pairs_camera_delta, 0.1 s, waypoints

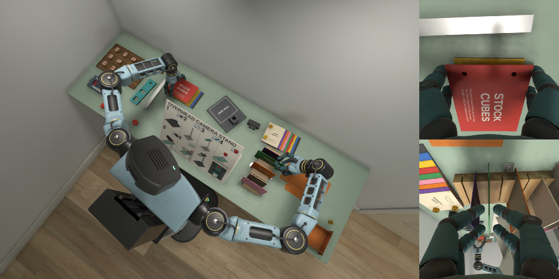R 339 114 1134, -48 -2 88, -55 79 -28, 11, tips 19 -14 131, 19 14 131, -19 14 131, -19 -14 131. L -198 -315 1378, 1 30 95, 55 -80 25, 112, tips 19 68 129, 19 -68 129, -19 -68 129, -19 68 129. Base. Camera 2009, -2 -30 -95

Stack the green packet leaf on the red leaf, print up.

R: position x=-1 y=+4 z=+12 rotation rx=+0.1 ry=-0.4 rz=+0.2 grip=+1 thumb thumb_x=+0 thumb_y=+0 thumb_z=+0 index index_x=+0 index_y=+0 index_z=+0 middle middle_x=+0 middle_y=+0 middle_z=+0 ring ring_x=+0 ring_y=+0 ring_z=+0 | L: position x=-1 y=+1 z=+7 rotation rx=-0.1 ry=-0.5 rz=+0.2 grip=-6 thumb thumb_x=+0 thumb_y=-3 thumb_z=+1 index index_x=+0 index_y=+6 index_z=+2 middle middle_x=+0 middle_y=+6 middle_z=+2 ring ring_x=+0 ring_y=-6 ring_z=+2 | base forward=+0 left=+0 turn_left=+0.0
